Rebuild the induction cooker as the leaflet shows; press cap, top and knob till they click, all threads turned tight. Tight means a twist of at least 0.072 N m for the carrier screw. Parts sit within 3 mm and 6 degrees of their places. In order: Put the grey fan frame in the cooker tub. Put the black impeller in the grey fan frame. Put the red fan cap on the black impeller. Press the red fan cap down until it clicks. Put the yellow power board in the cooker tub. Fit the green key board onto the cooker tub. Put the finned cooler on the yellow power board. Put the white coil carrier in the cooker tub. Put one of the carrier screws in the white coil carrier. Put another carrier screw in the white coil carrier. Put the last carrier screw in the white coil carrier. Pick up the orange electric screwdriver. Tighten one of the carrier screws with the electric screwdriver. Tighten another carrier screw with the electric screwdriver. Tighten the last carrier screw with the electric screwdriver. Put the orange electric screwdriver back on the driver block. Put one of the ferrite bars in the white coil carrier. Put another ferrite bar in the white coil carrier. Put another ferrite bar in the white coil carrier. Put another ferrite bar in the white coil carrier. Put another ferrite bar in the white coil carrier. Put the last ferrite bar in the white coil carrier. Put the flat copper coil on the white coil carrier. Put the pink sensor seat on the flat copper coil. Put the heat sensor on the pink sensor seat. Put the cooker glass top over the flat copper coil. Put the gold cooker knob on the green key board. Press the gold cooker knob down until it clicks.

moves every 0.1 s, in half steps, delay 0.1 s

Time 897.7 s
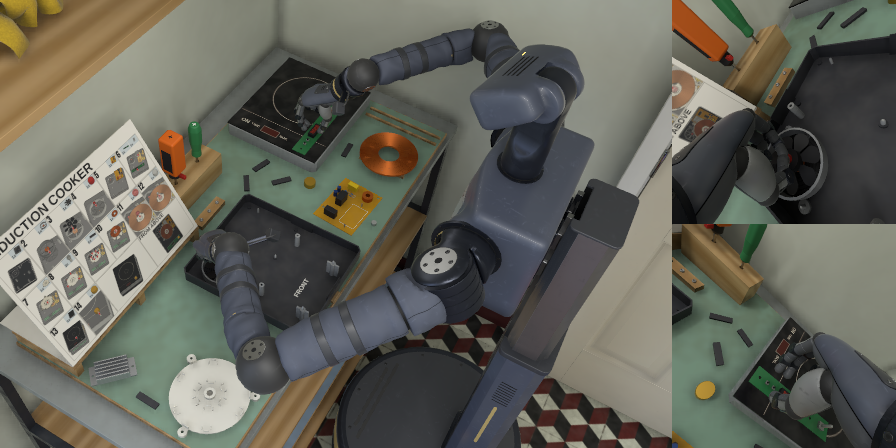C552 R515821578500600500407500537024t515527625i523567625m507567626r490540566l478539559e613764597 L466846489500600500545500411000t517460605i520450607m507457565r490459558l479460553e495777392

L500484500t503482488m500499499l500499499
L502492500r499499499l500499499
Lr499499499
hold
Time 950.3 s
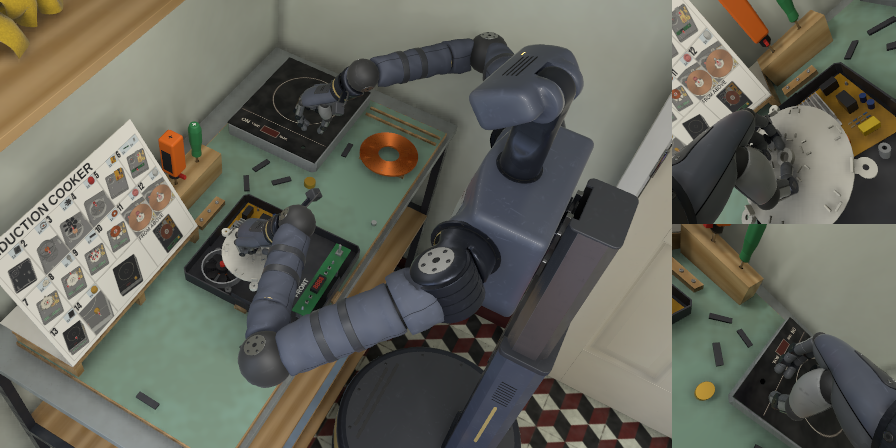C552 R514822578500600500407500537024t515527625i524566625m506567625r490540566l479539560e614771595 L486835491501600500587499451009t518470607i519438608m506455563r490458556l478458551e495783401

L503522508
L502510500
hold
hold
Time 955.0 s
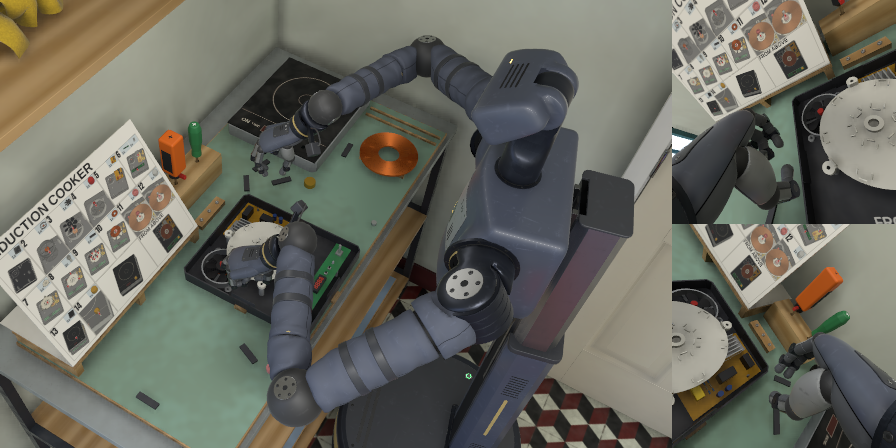C552 R492818537500600500400500503024t515527625i524566625m506567625r490540566l479539560e578772590 L482828466500600500598500481014t518474607i517433608m506456574r490460566l479461559e508782381

R504500504 L502500504
hold
hold
hold
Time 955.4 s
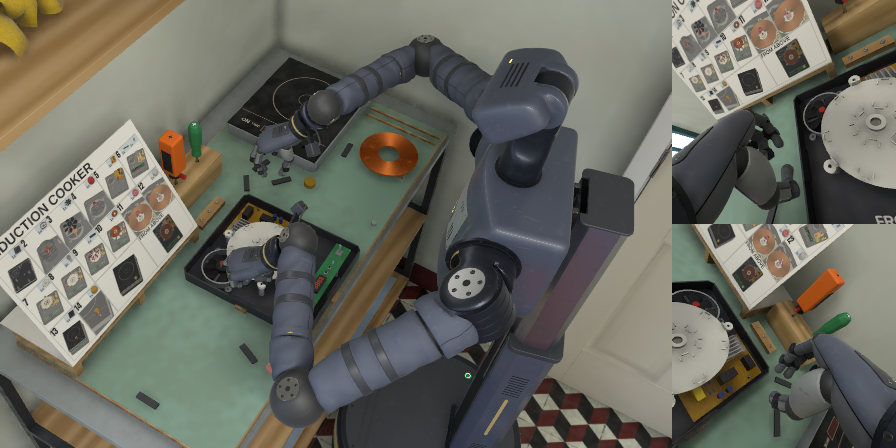C552 R492818537500600500400500503024t515527625i524566625m506567625r490540566l479539560e577772590 L482828467500600500598500482014t518474607i517433608m506456574r490460566l479461559e509782380

hold
Rt500499500i500503501m500499499
Rt500490502i499513503m499489492
Rt500476502i497527502m499479475
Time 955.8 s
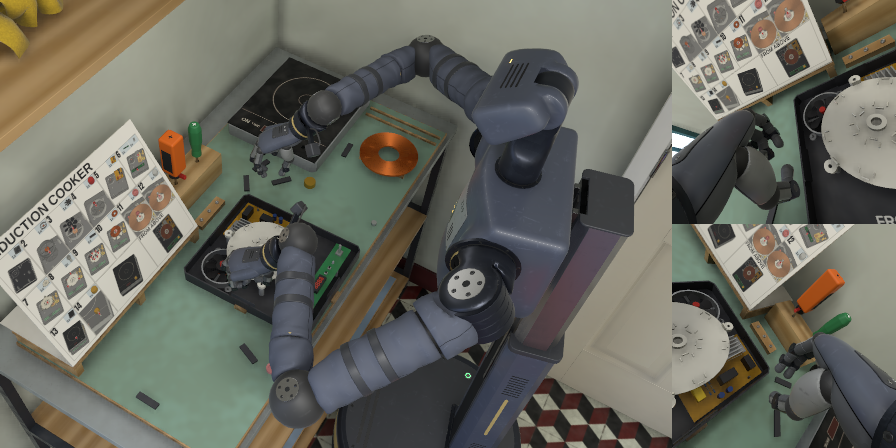C552 R492818537500600500400500503025t515526625i524568626m506566624r490540566l479539560e577772590 L482828466500600500598500481014t518474607i517433608m506456574r490460566l479461559e509782381

Rt500467499i494531498m500480461
Rt500472496i494525495m501490466
Ri494513496m501499479
Ri497505498m500499490
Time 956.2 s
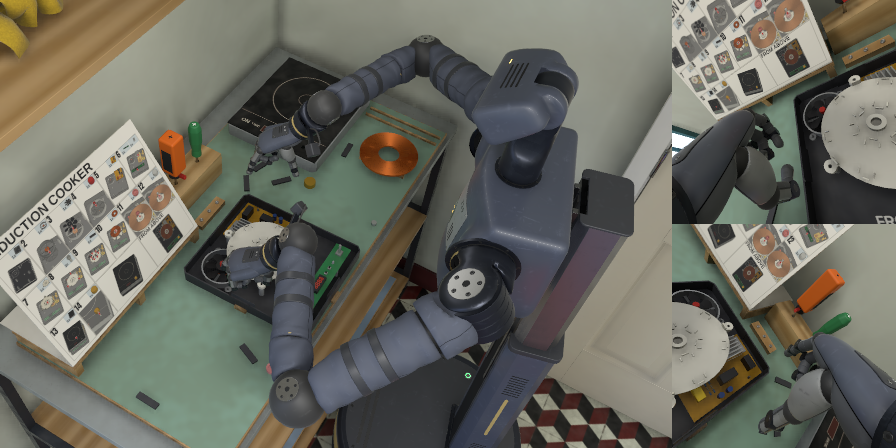C552 R492818537500600500400500503066t515492624i517603625m506544582r490540566l479539560e577772590 L482828466500600500598500481014t518474607i517433608m506456574r490460566l479461559e509782381

Rm500499494
Rm500500497
hold
hold
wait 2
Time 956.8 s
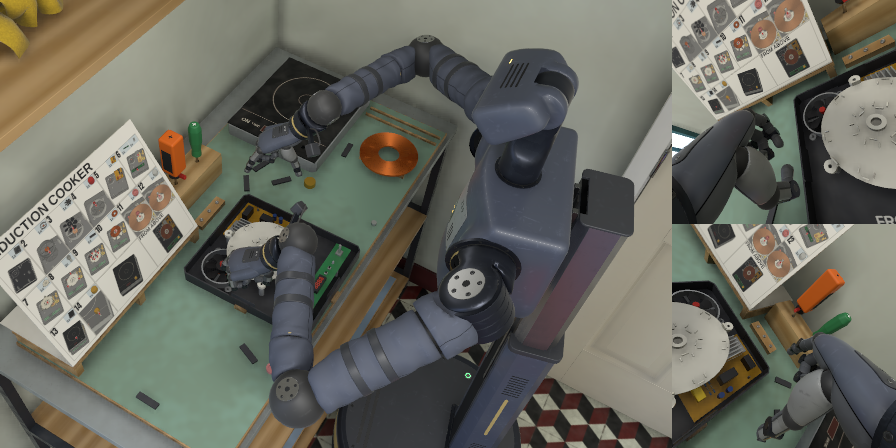C552 R492818537500600500400500503071t515488623i515605623m506544575r490540566l479539560e577772590 L482828467500600500598500481014t518474607i517433608m506456574r490460566l479461559e509782381

R492504501500508500500t500511502i500488502 L495494477
R482508500500518500500t501516500i500482497 L490488450
R472512499500530500500t500515497i500484495 L483484420
R464512498502536500500t500511492i500487485 L479480403
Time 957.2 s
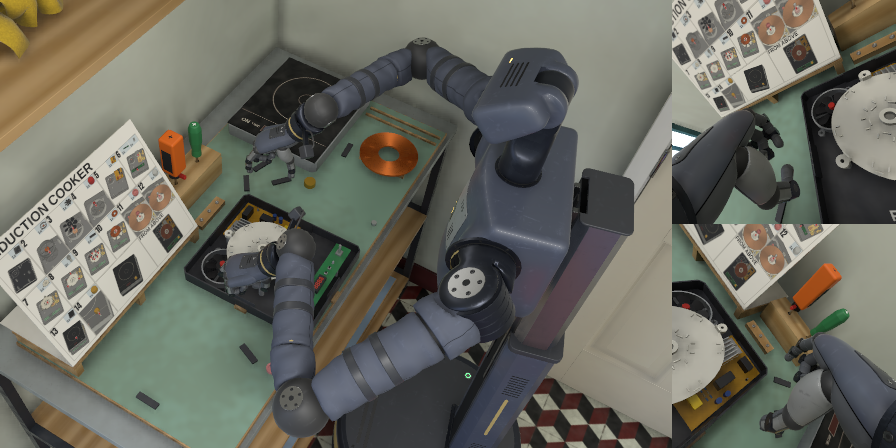C552 R489819537500600500401500512050t515501624i515589623m506544575r490540566l479539560e575773589 L481826460500600500598500481014t518474607i517433608m506456574r490460566l479461559e511781376

R460514497502540500500t501512484i501488486 L478476395e544454402
R460516499500540502500t501510486i501490490 L478476395500502500500e551450405
R462516502500540502500t501512491i502490497 L478476395e559450410
R464516502502540500500t501511497i502489500 L480476395e562450421
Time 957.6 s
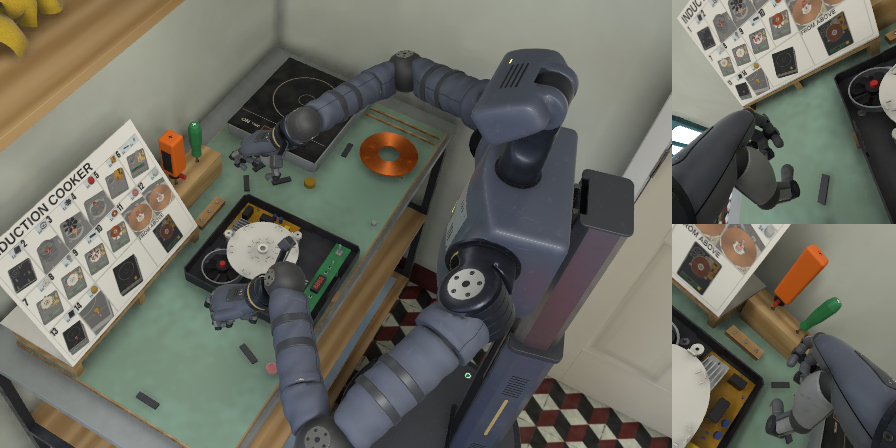C552 R481822537499600500408499540028t516516608i516574608m506544575r490540566l479539560e566777582 L476821437500600500598500481014t518474607i517433608m506456574r490460566l479461559e520772356

R462516500502538500500t501512499i501490500 L480480399e562452431
R462516500502538500500i500495500 L480488409e557458446
R462516500502540502500t500505500i500497500 L487508440
R462516502500540502500t500501500i500499500 L493524471
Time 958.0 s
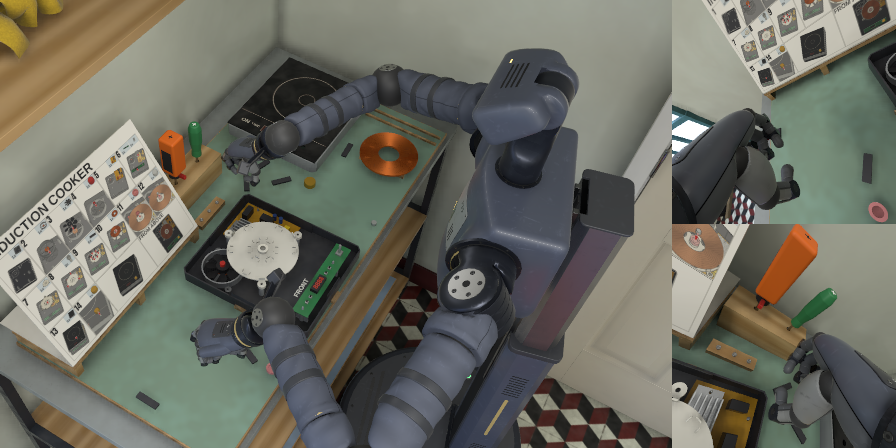C552 R473826537500600501423499564010t517529606i518564608m506544575r490540566l479539560e556780573 L472818417500600500598500481014t518474607i517433608m506456574r490460566l479461559e533762342

R460518501500540500500t500497499i501496498m500500499r500500499l500500499 L497522492
R460516501502540500500t500499500i500499500m500500499r500499500l500501500
R462514500502538500500t500502499i500498499r500500499 L500500500
R464516500502536502500t501506498i501495498m500500498r500500498l501501498
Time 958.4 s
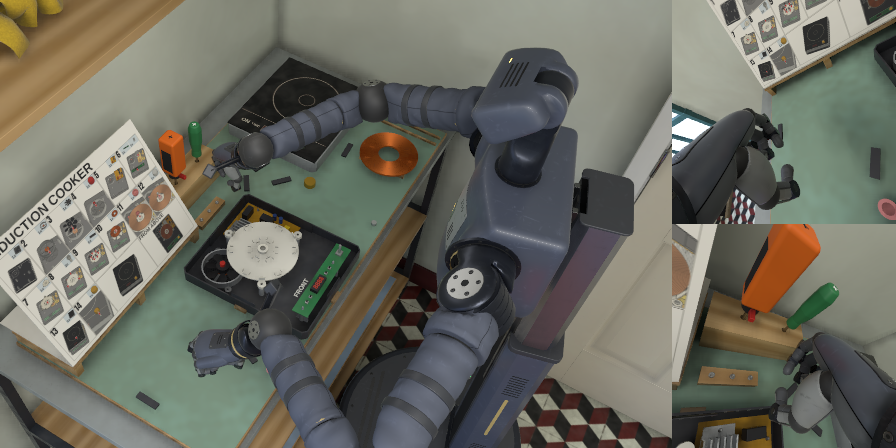C552 R464829537500600501446499584009t517528606i518562607m506544574r490540566l478539559e547782561 L471822415500600500598500481014t518474607i517433608m506456574r490460566l479461559e535762340

R472522501500528502500t500501500i500501500m500500501r500501500l501500500
R482530500500520500500t500500501r500500501
R490532501500512500500e489502477
R494530499
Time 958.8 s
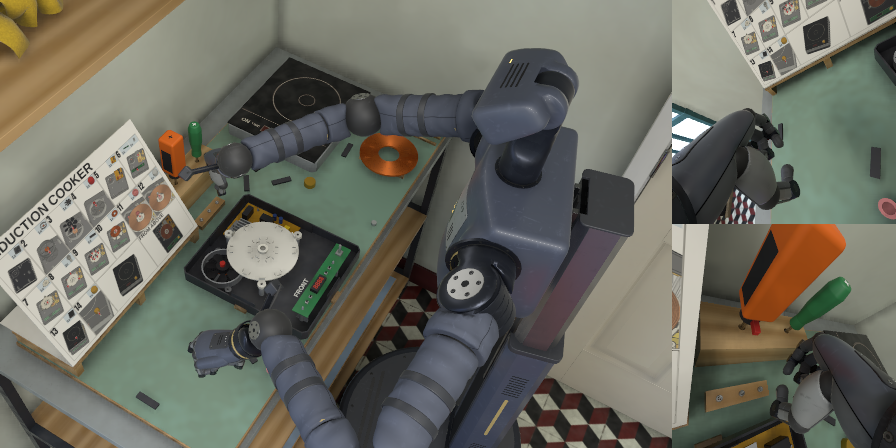C552 R459835537500600501463499593006t518531606i518562607m506544574r490540566l479539559e541783551 L472821415500600500598500481014t518474607i517433608m506456574r490460566l479461559e535762340

R498528502502502500500
R500530500
R500530500
R500530500
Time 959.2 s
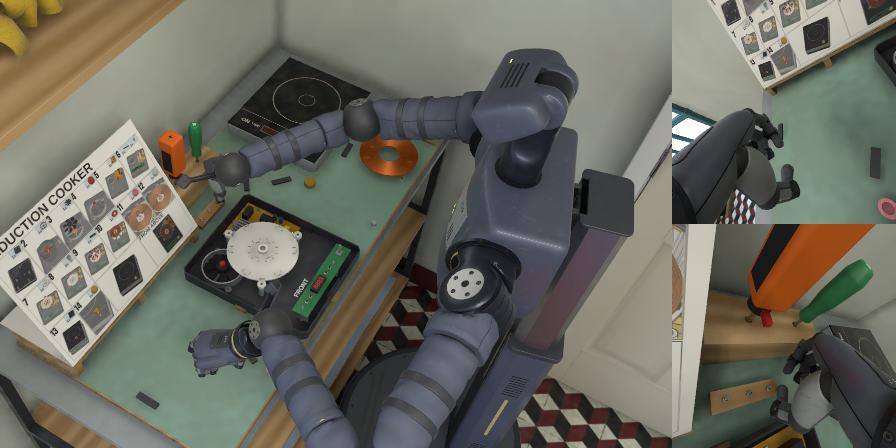C552 R458840537500600502464498593007t517531606i518563607m506544574r490540566l479539559e540784548 L472821415500600500598500481014t518474607i517433608m506456574r490460566l479461559e535762340

R500528500
R502526500
R502516500
hold
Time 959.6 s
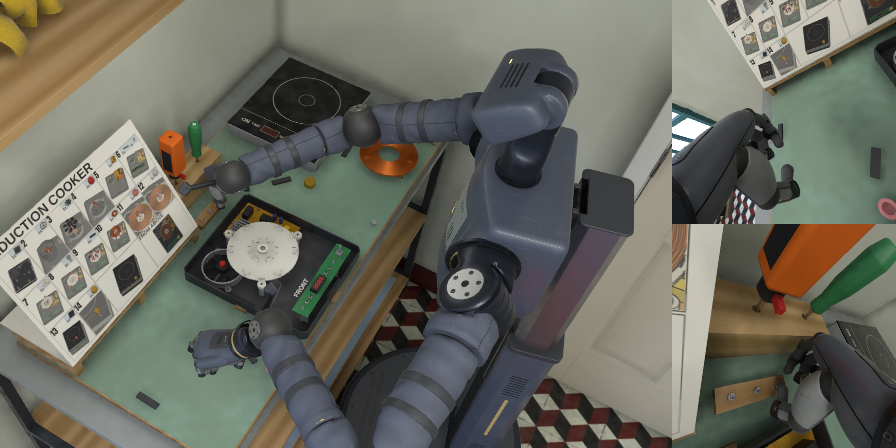C552 R458847537500600502464498593007t517531606i518563607m506544574r490540566l479539559e541787546 L472821415500600500598500481014t518474607i517433608m506456574r490460566l479461559e535762340

hold
R502506502498502502500
R502514504
R502518504
R502516500
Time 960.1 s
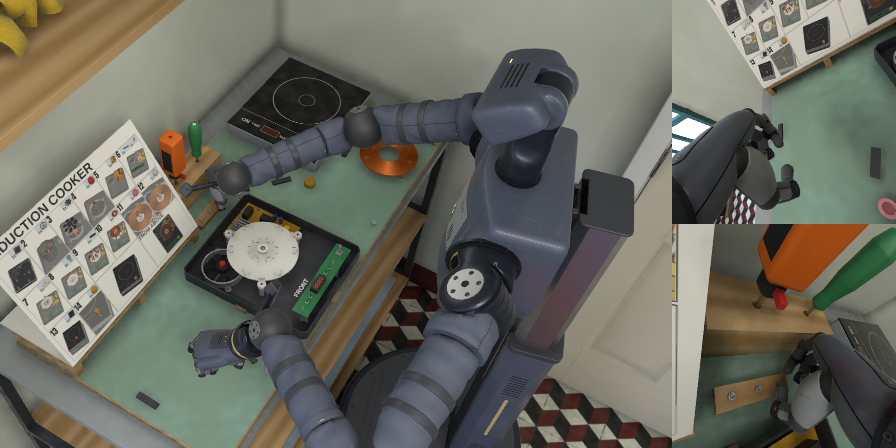C552 R458849538499600501465498594007t517531606i518563607m506544574r490540566l479539559e541788546 L472821415500600500598500481014t518474607i517433608m506456574r490460566l479461559e535762340

R502510500
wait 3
R500500500
R500502500
R500504500
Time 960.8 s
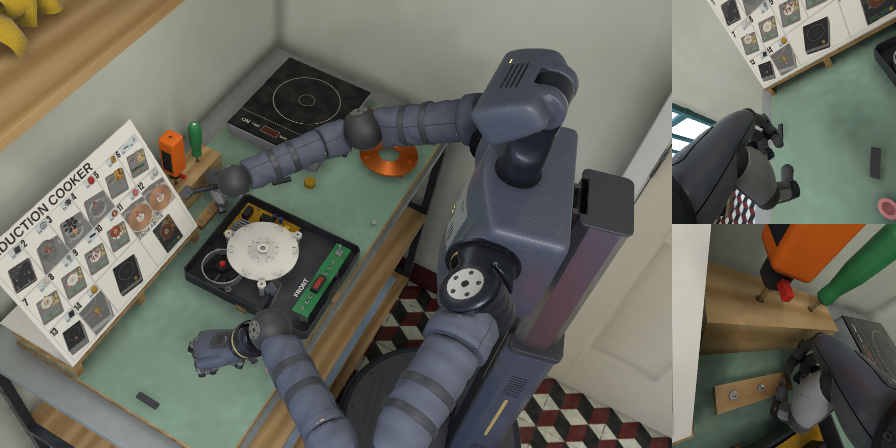C552 R459851538499600501465499594007t517531606i518563607m506544574r490540566l479539559e542789545 L472821415500600500598500481014t518474607i517433608m506456574r490460566l479461559e535762340

Rt500504500i500496500
Rt500505500
Ri500496500
R500504500i500496500
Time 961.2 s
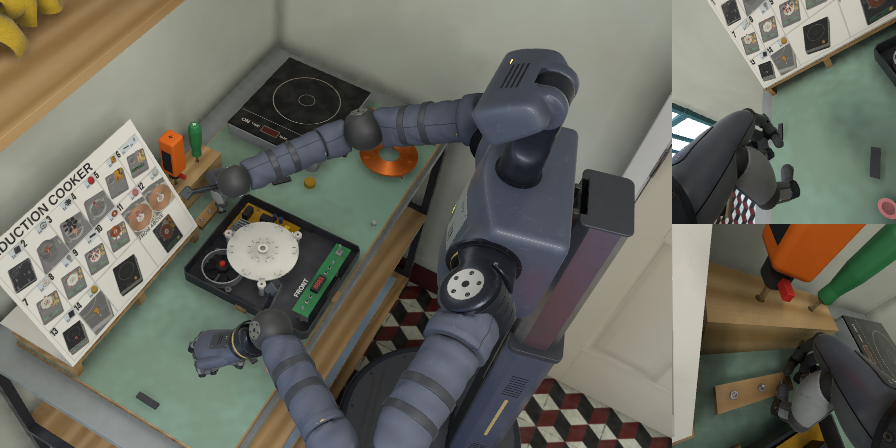C552 R459851538499600501465498594003t517534606i518560607m506544574r490540566l479539559e542789545 L472821415500600500598500481014t518474607i517433608m506456574r490460566l479461559e535762340

Ri500496500
Rt500497500i500496500
Ri500496500
Ri500496500
Ri500496501
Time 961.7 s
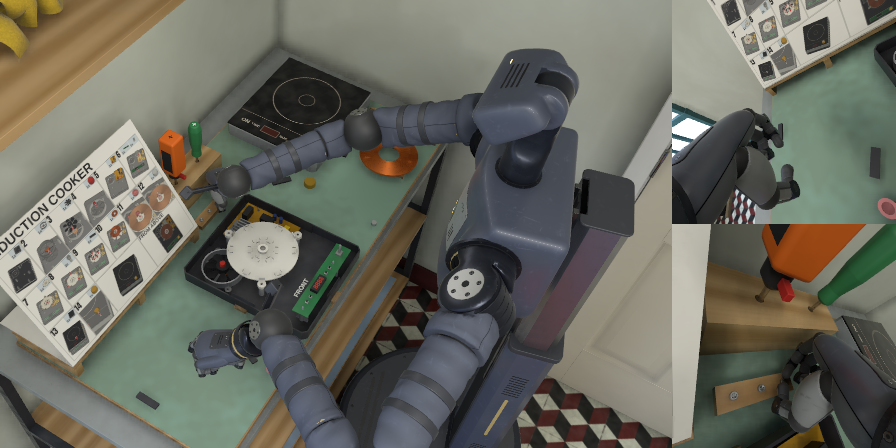C552 R458851538499600501465498594001t517533606i519555607m506544574r490540566l479539559e542789545 L472821415500600500598500481014t518474607i517433608m506456574r490460566l479461559e535762340

R500502498i500500501
Rt500503499i500498499m500500499r500500499l500500499
Rt501505499i501497498m500500497r500500497l500500497
hold
Rm500500497r500500497l500500497
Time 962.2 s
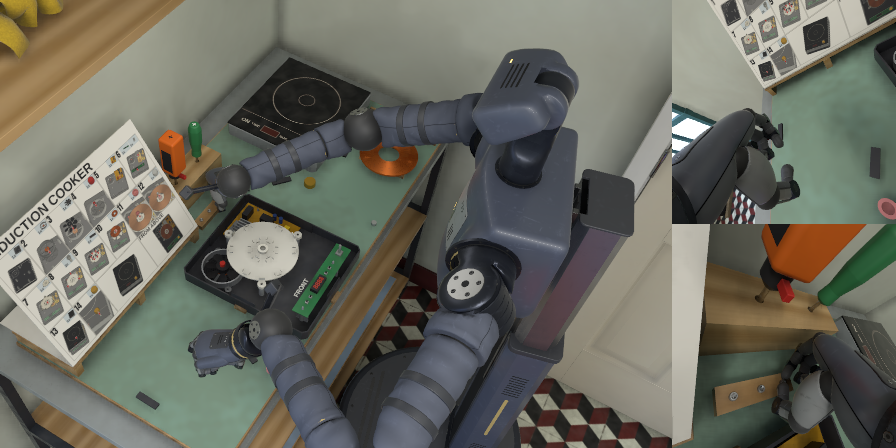C552 R458851538499600501465498594000t517534606i519554607m506544574r490540565l479539559e542789545 L472821415500600500598500481014t518474607i517433608m506456574r490460566l479461559e535762340

Rt500503499i500496498m500500497r500500497
Rm500500497r500500497l500501498
Rm500500497r500500497l501501498
hold
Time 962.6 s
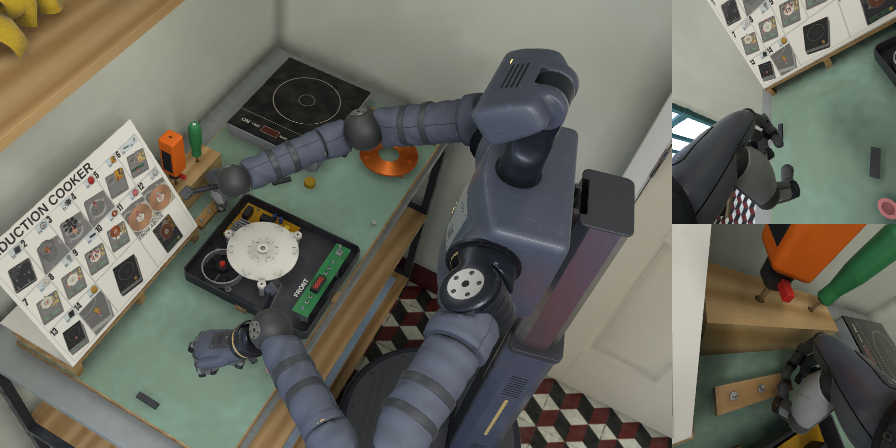C552 R458851538499600501465498594000t517535606i519554608m506544569r490540561l479540555e541789545 L472821415500600500598500481014t518474607i517433608m506456574r490460566l479461559e535762340

Rm500500497r500501498l500501498
R500500500
R500492500
R502486500m500501499r499501499
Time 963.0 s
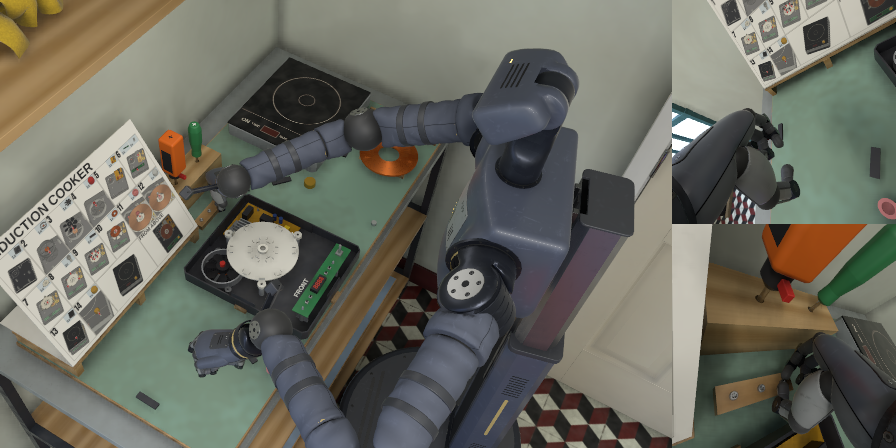C552 R458851538499600501465499594000t517535606i519554608m506544566r490541558l479541553e542789545 L472821415500600500598500481014t518474607i517433608m506456574r490460566l479461559e535762340

R502480500
R502476500
R500466500i500497499r500501500
R500456500t500501499i500498499m500500501r500501501l500499501
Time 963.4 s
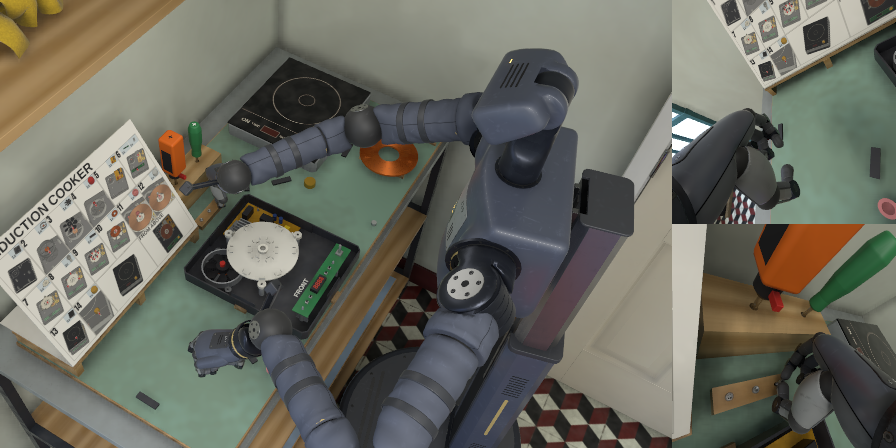C552 R459846538499600501465498594000t517535606i519554608m507545565r490541557l478541552e542788546 L472821415500600500598500481014t518474607i517433608m506456574r490460566l479461559e535762340

R500440496500496500500m500499502r500500502
R503430490500490500500l501499502
R509448477500480500500m500500502
R512474463500470500500e507492523
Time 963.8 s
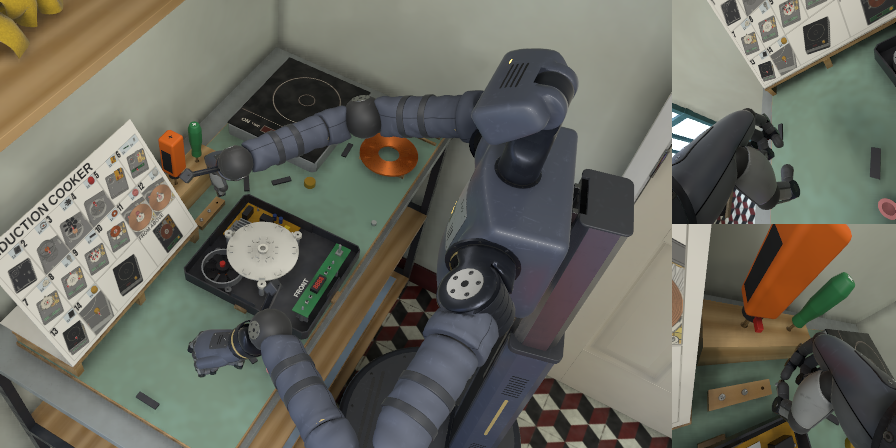C552 R459835537499600501462498592000t517535606i519554608m507544566r490542559l478540554e541784550 L472821415500600500598500481014t518474607i517433608m506456574r490460566l479461559e535762340

R515494457500464498500
R515498457500464500500
R515502457500464500500
R515502457500464500500
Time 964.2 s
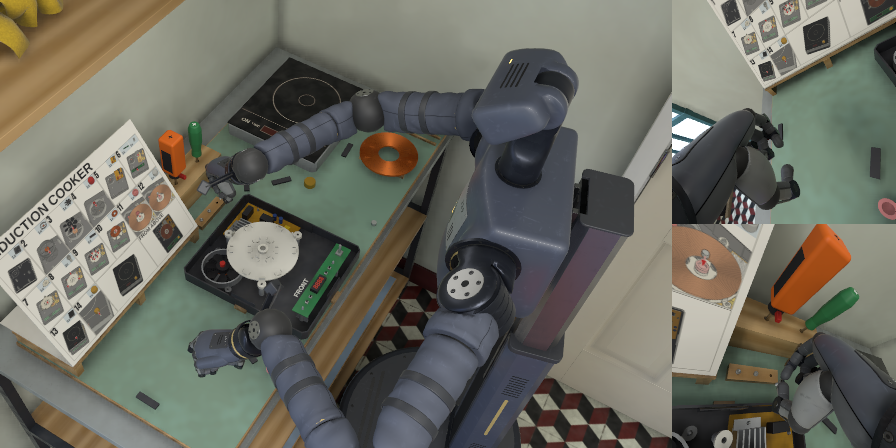C552 R462832528498600501441498581000t517535606i519554608m507544567r490542560l479540554e544784555 L472821415500600500598500481014t518474607i517433608m506456574r490460566l479461559e535762340

R515500457500464498500
R515500457500464498500
R515500459500466500500
R512506465498468500500
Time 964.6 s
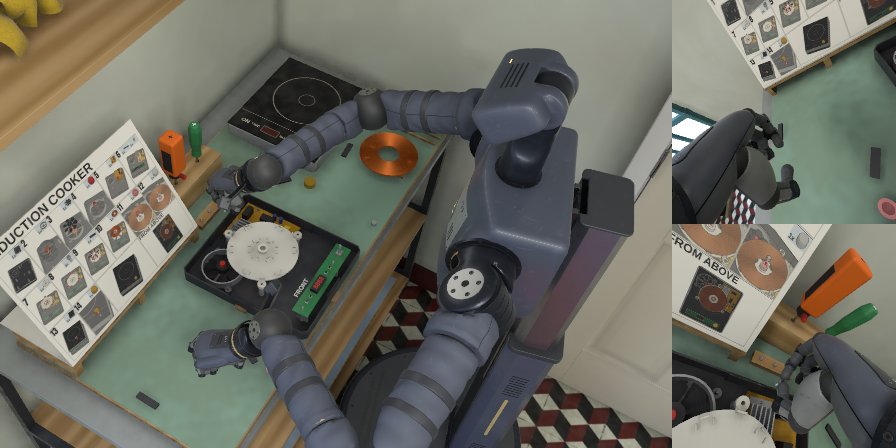C552 R465832518499600502420498559000t517535606i519554608m507544567r490542560l479540554e546785557 L472821415500600500598500481014t518474607i517433608m506456574r490460566l479461559e535762340

R509516475498478500500e505502507
R506526487500488500500e504504502
R500518496
R500508500
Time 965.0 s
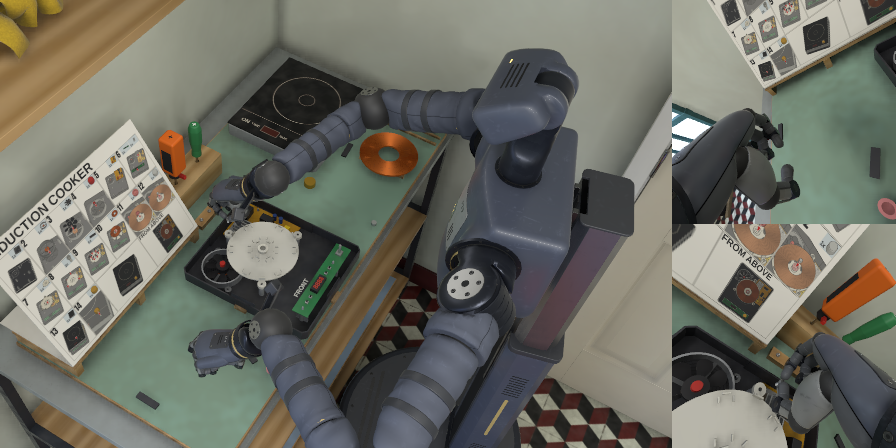C552 R467836513499600501412498547000t517535606i519554608m507544567r490542560l479540554e547786559 L472821415500600500598500481014t518474607i517433608m506456574r490460566l479461559e535762340

hold
hold
R501502488
R503508478
R505512478
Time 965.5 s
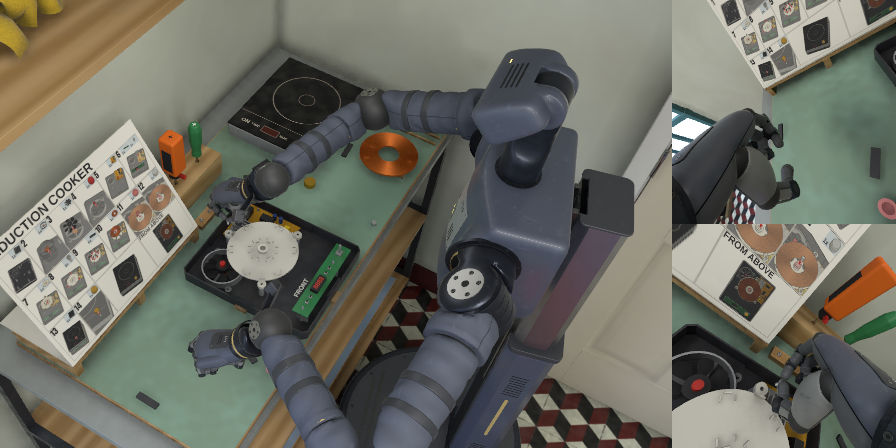C552 R467836513498600501412498548000t517535606i519554608m507544567r490542560l479540554e547786558 L472821415500600500598500481014t518474607i517433608m506456574r490460566l479461559e535762340

R503512488
R500508496
hold
hold
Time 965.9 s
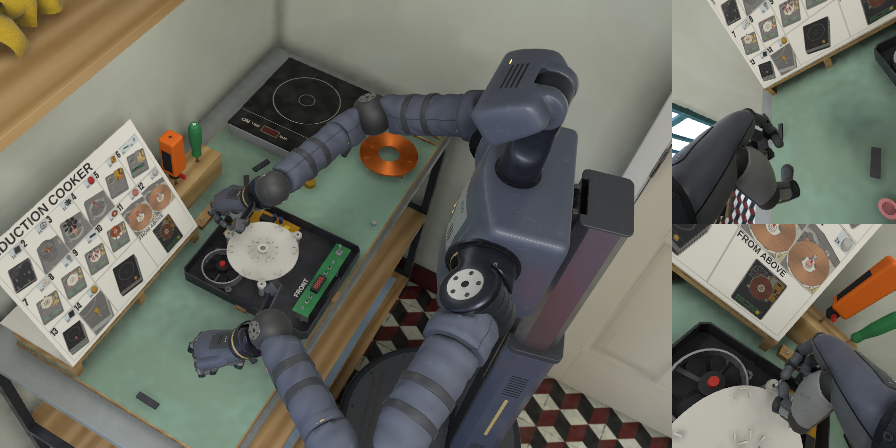C552 R468838510499600501412498548000t517535606i519554608m507544567r490542560l479540554e547788556 L472821415500600500598500481014t518474607i517433608m506456574r490460566l479461559e535762340

hold
R502502498
R502504498
R502506500
R500506500
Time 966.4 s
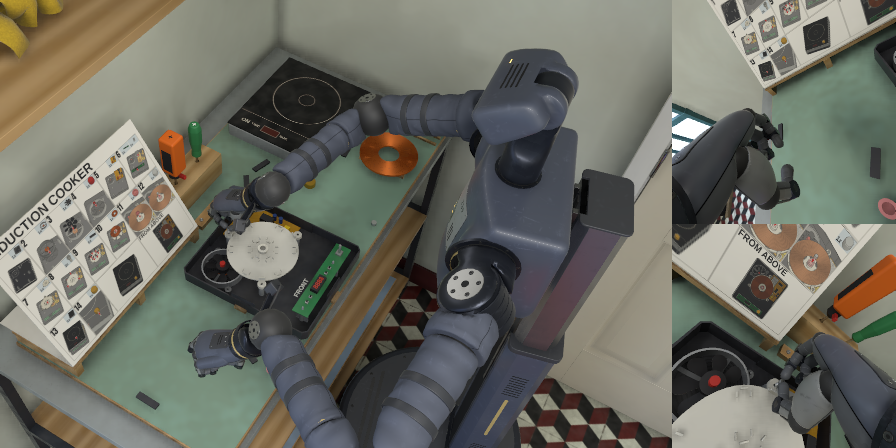C552 R468839509499600501412498548000t517535606i519554608m507544567r490542560l479540554e547788556 L472821415500600500598500481014t518474607i517433608m506456574r490460566l479461559e535762340

R500508500
R500508500
hold
hold
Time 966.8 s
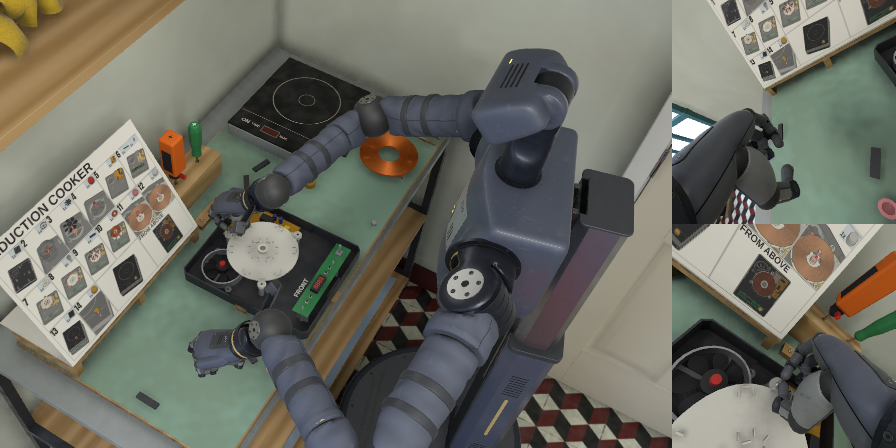C552 R468841509499600501412498548000t517535606i519554608m507544567r490542560l479540554e547789556 L472821415500600500598500481014t518474607i517433608m506456574r490460566l479461559e535762340

hold
hold
hold
R500502500
R502506500
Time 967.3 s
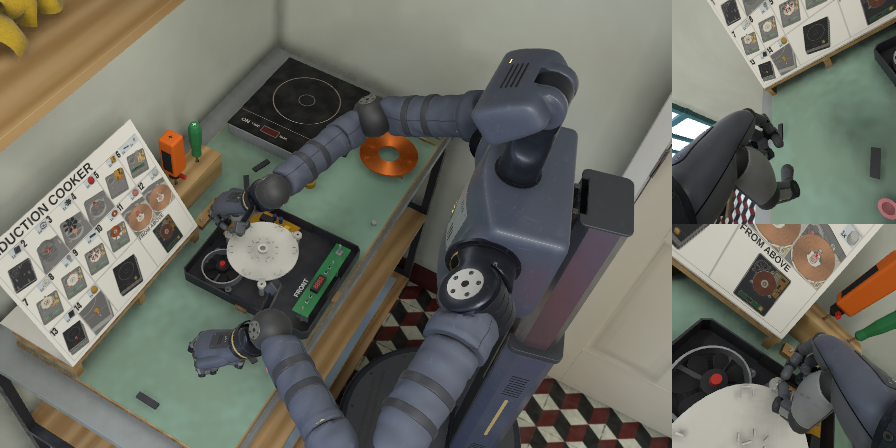C552 R468841509499600501412498548000t517535606i519554608m507544567r490542560l479540554e547789556 L472821415500600500598500481014t518474607i517433608m506456574r490460566l479461559e535762340

hold
hold
hold
Ri500499500
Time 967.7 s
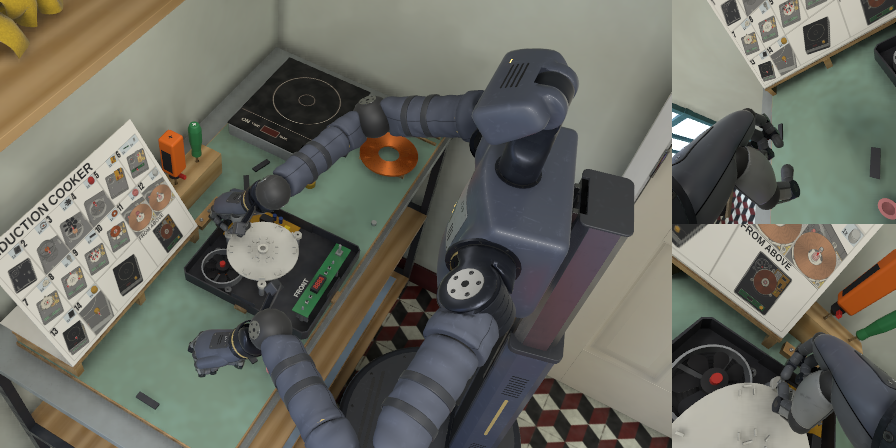C552 R468841509498600501412498548000t518535606i519554608m507544567r490542560l479540554e547789556 L472821415500600500598500481014t518474607i517433608m506456574r490460566l479461559e535762340

Rt500499500i500499500
Rt500498500i500502500
Rt500497501i500503500
Rt500495502i499504500
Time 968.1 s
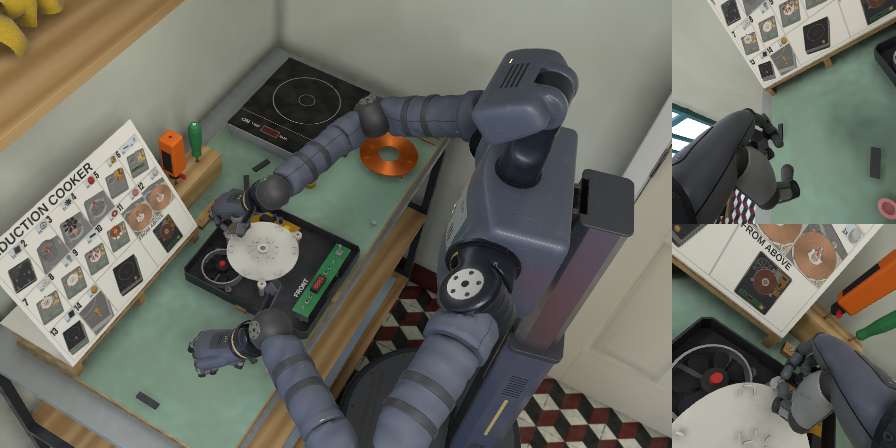C552 R468841510499600501412498548000t518534606i519555608m507544567r490542560l479540554e547789556 L472821415500600500598500481014t518474607i517433608m506456574r490460566l479461559e535762340

Rt500496501i499503500
Rt500496500
R500502500
R498490502500502500500t500498500
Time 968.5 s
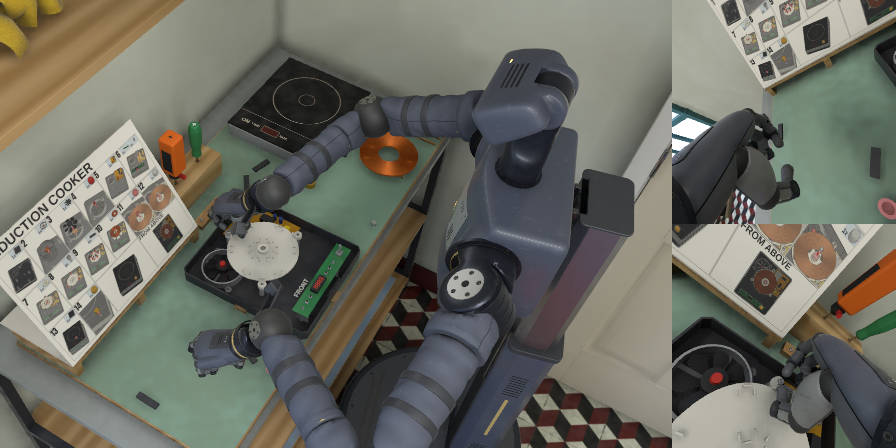C552 R468841509499600501412498548006t517530606i518559608m507544568r490542560l479540554e547789556 L472821415500600500598500481014t518474607i517433608m506456574r490460566l479461559e535762340

R497472506500504500500
R492466513500512500500t500500501i500504500m500500502r500500502l500500502
R485478526500526500500t500502501r500499504l500499504
R480492534500534500500t500502500m500500502r500499505l500499504
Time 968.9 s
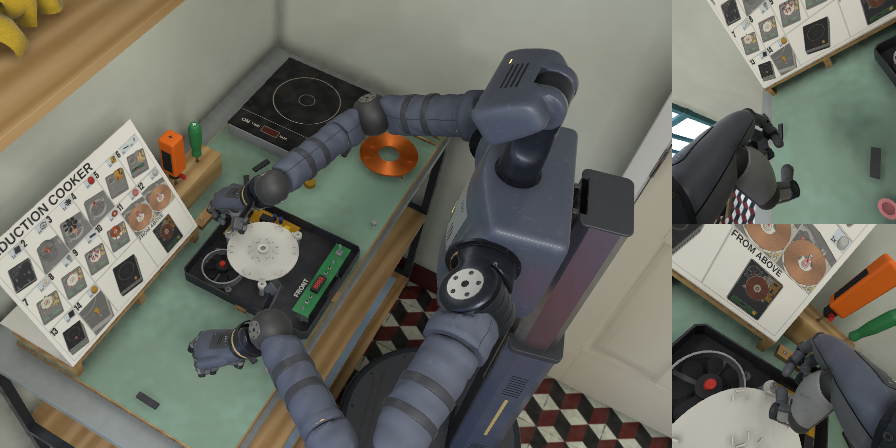C552 R467838510499600501413498550008t517529606i518559608m507544568r490542560l479540554e546788556 L472821415500600500598500481014t518474607i517433608m506456574r490460566l479461559e535762340

R478498536500536500500m500499505r500499503e484492482
R477500538500536500500r500500502e482490480
R478498536500536500500l500500501
R477498538500536500500r500500501
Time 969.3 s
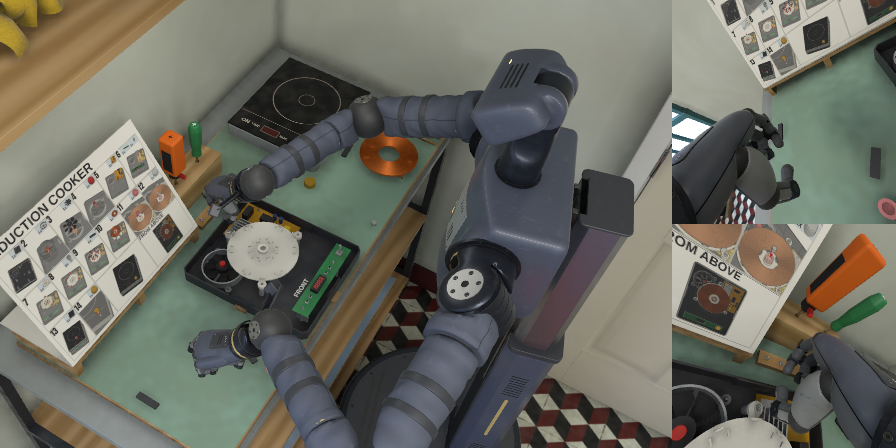C552 R462836518499600501430499571007t518531606i518563608m507543573r490540565l478539559e543786552 L472821415500600500598500481014t518474607i517433608m506456574r490460566l479461559e535762340

R478500536502534500500
R478504536502534500500
R478510534500534500500
R483520528500528502500
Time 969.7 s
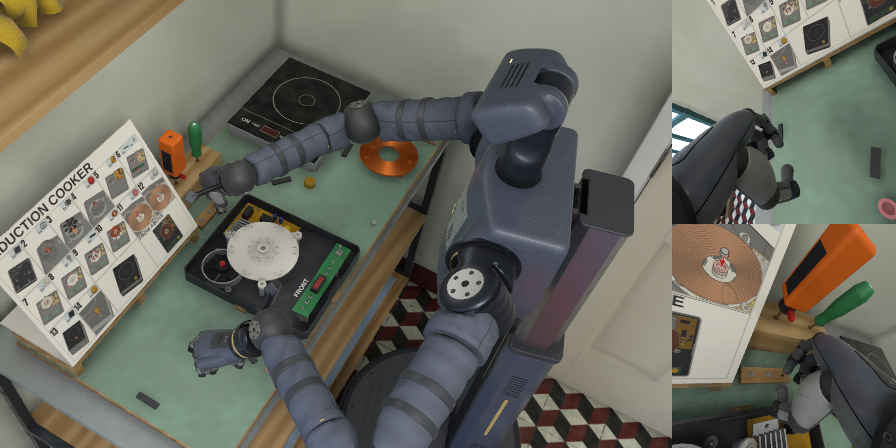C552 R458836526500600502451499587007t518531606i518563608m507543574r490540566l478539560e540785546 L472821415500600500598500481014t518474607i517433608m506456574r490460566l479461559e535762340

R490536519502518502500
R497544510502510500500
R498542504
R500530502
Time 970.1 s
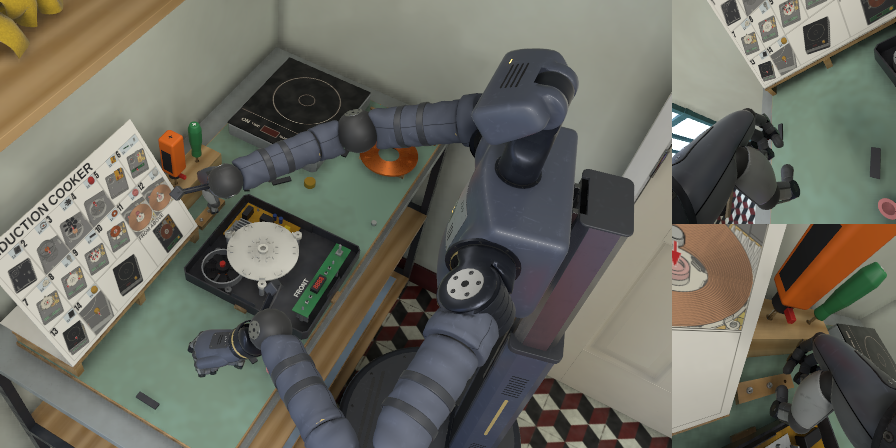C552 R455843530500600502465498594007t518531606i518563608m507543574r490540566l478539560e538786539 L472821415500600500598500481014t518474607i517433608m506456574r490460566l479461559e535762340

hold
R500504500
R500500500
hold
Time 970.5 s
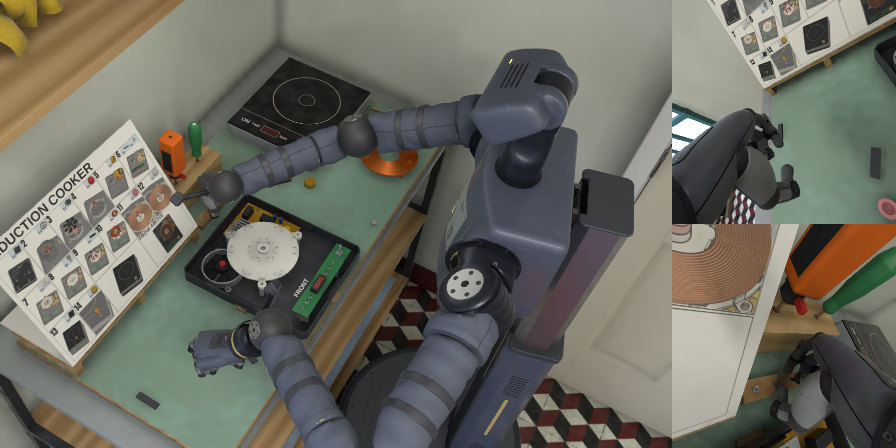C552 R455847531500600502465498594007t518531606i518563608m507543574r490540566l478539560e538787538 L472821415500600500598500481014t518474607i517433608m506456574r490460566l479461559e535762340

R500504500
R500512502
R500516500
R500516500
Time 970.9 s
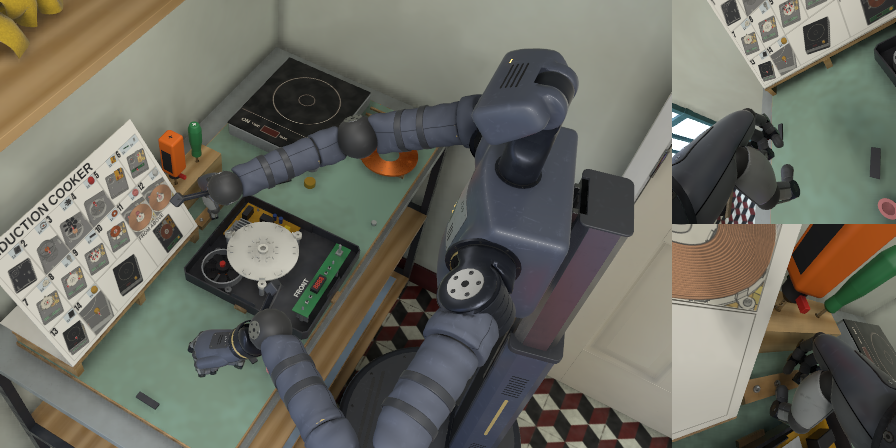C552 R455848531499600502465498594007t518531606i518563608m507543574r490540566l478539560e538787537 L472821415500600500598500481014t518474607i517433608m506456574r490460566l479461559e535762340

R500512500
hold
hold
hold
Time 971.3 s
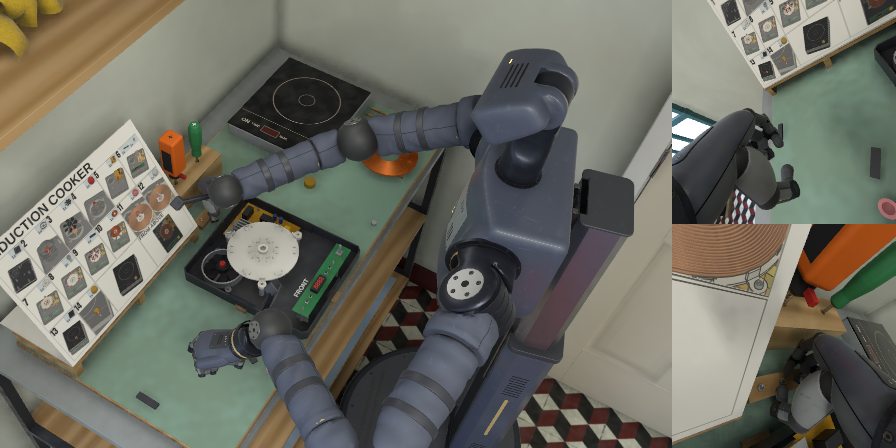C552 R455851531499600502465498594007t518531606i518563608m507543574r490540566l478539560e538788536 L472821415500600500598500481014t518474607i517433608m506456574r490460566l479461559e535762340

hold
R500502500
hold
R500502500
R500504500t500505500i500495500
hold
R500502500i500495500
Ri500495500
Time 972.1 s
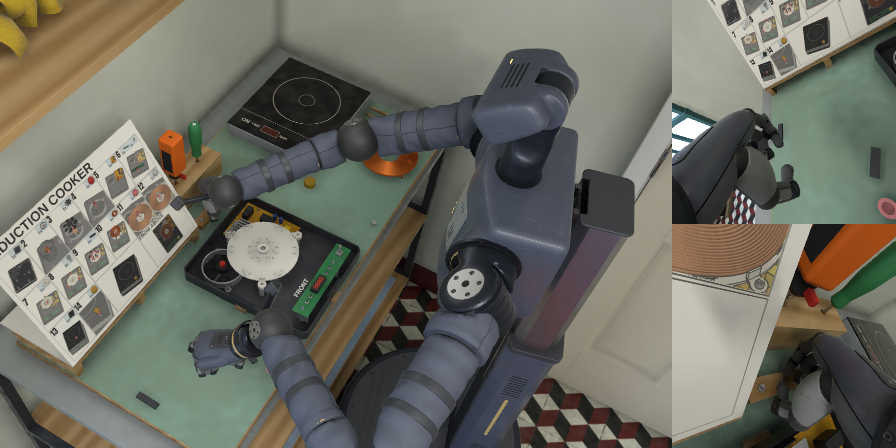C552 R455851531499600502465498594001t517535606i518559608m507543574r490540566l478539560e538788536 L472821415500600500598500481014t518474607i517433608m506456574r490460566l479461559e535762340

Rt500501500
Rt500502500i501495500
Rt500499500i500499500
Rt500501498i500498498m500500498r500500498l501500498
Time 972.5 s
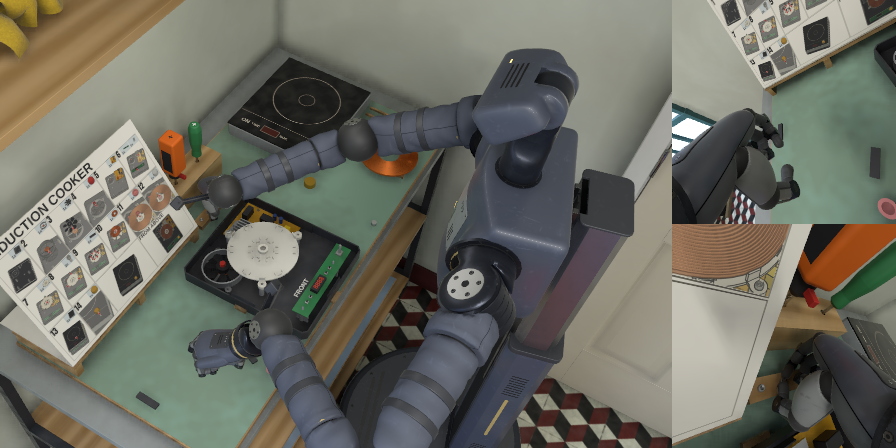C552 R455851531499600502465498594000t517536607i519555608m507543574r490540566l478539560e538788536 L472821415500600500598500481014t518474607i517433608m506456574r490460566l479461559e535762340

Rt501502498i501497498m500500497r500500497
Rt501504498i501496498m500500497r500500497l501501497
Rm500500497r500500497
Rm500500497r500500497l500500498
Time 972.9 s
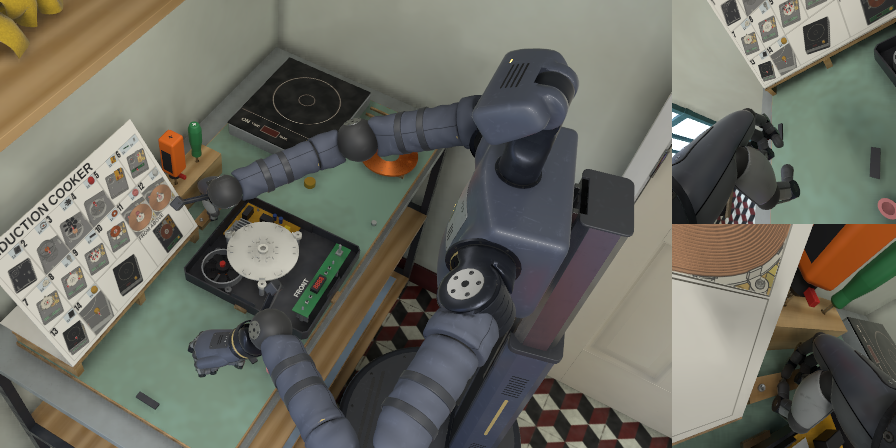C552 R455851531499600502465498594000t518535605i519555607m507543571r490540563l479540557e538788536 L472821415500600500598500481014t518474607i517433608m506456574r490460566l479461559e535762340

Rm500500497r500500497l500500498
R500496500t500503499m500500497r500500497l500500498
R500488500
R500480502m500501498r500501498l500501498
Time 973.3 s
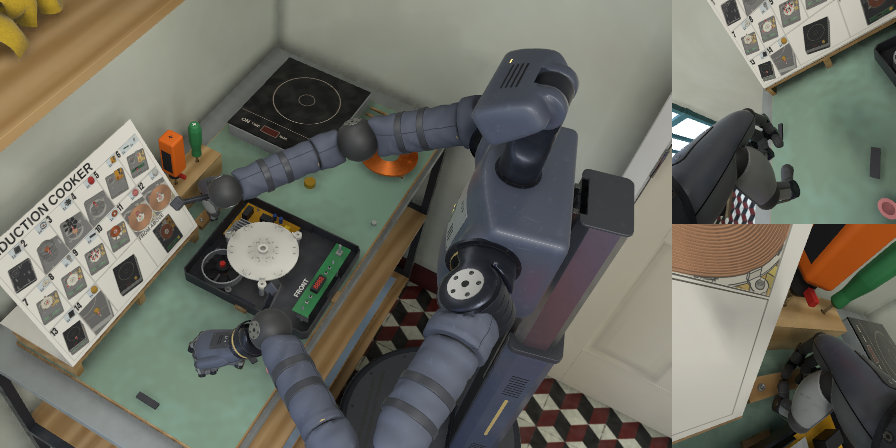C552 R455851531500600502465498594000t518535606i519555607m507543567r490540559l479540554e538788536 L472821415500600500598500481014t518474607i517433608m506456574r490460566l479461559e535762340

R500476500
R500468500
R500452500t500504499m500500499r500501499
R510438497500496500500
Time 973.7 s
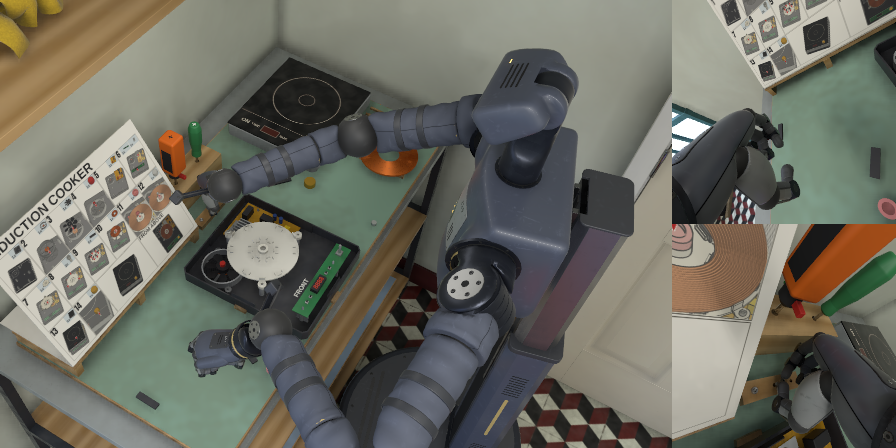C552 R455845531499600502465498594000t518535606i519555607m507544565r490541558l478541553e538787538 L472821415500600500598500481014t518474607i517433608m506456574r490460566l479461559e535762340

R527432491500490500500
R554446482500482500500
R580472473500472500500e544516574
R598494467500464498500e554520575
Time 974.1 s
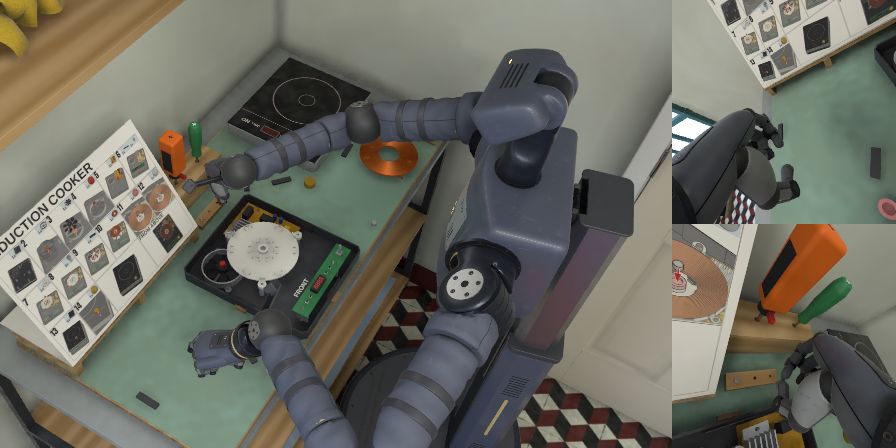C552 R463832528498600502456497590000t518536606i519555607m507544565r490542557l478541552e541786547 L472821415500600500598500481014t518474607i517433608m506456574r490460566l479461559e535762340

R603500466498462498500e555520567
R603502464498464498500e554518557
R603502464500464498500e551514550
R601500463500462498500e549510544
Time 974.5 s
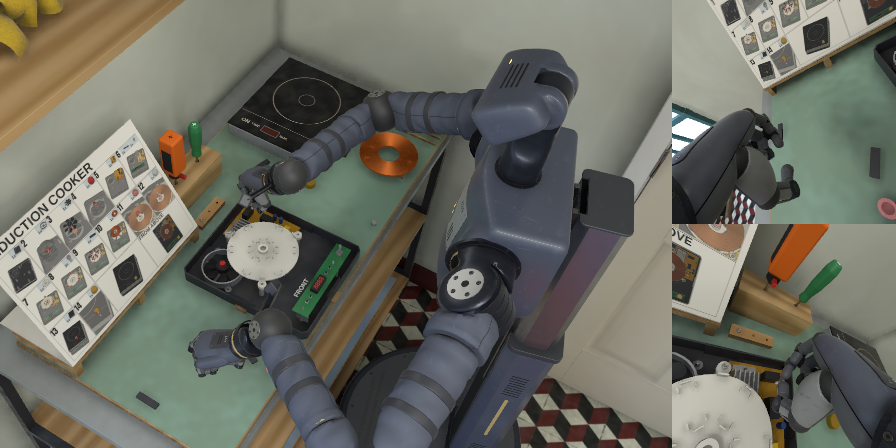C552 R484831521498600502434497575000t518536606i519555607m507544565r490542557l478541552e552790562 L472821415500600500598500481014t518474607i517433608m506456574r490460566l479461559e535762340

R601500465498462498500e548508540
R596502467498464498500e544506535
R590508468498468498500e539506529
R569516474500476498500
